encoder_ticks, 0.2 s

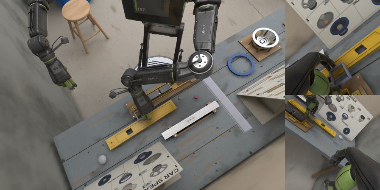R joints 69 77 -73 104 99 -53 -24, 461 -333 156, 0 0 -100, 71 70 0, 42, tips 15 18 124, 23 75 125, 6 75 125, -10 41 66, -21 39 60. L joints 80 10 -103 87 50 -97 126, 508 43 58, 0 1 -100, -72 -70 -1, 46, tips 16 -16 124, 24 -77 125, 5 -77 125, -10 -43 56, -22 -42 51. Torso joints 458. Base. Camera 743 180 951, -34 -17 -93, -25 96 -8
2829,2930,1215,3229,3175,1450,1773,42,15,18,124,23,75,125,6,75,125,-10,41,66,-21,39,60,2954,2159,873,3034,2617,946,3480,46,16,-16,124,24,-77,125,5,-77,125,-10,-43,56,-22,-42,51,458,0,0,2048

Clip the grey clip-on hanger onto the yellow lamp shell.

2827,2930,1215,3227,3177,1451,1771,42,15,18,124,23,75,125,6,75,125,-10,41,66,-21,39,60,2957,2138,864,3021,2624,943,3497,31,19,-53,113,22,-58,121,5,-57,119,-10,-43,56,-21,-42,51,458,0,0,2048
